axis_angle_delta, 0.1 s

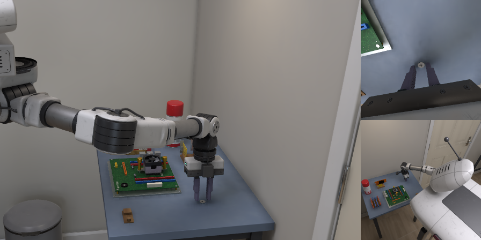R 735 -206 23, -3 -12 -99, 97 -24 0, 26. Base. Camera 99 -1207 725, 44 82 -36, 89 -46 6

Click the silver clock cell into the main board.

position: 0.1 0.0 -1.0; rotation: 0.60 -0.02 -0.80 0.3
